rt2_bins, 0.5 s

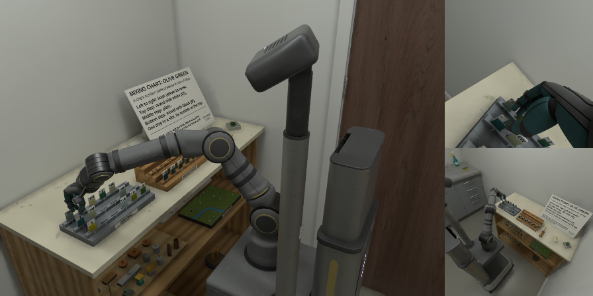R 550 283 890, 11 0 -99, 99 1 11, 16, tips 13 25 105, 18 54 105, 4 54 105. Base. Camera -280 794 1535, 47 -75 -46, -86 -51 -3

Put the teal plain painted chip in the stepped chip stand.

0 129 128 104 128 128 128 202 128 128 128 128 128 128 128 128 128 128 128 128
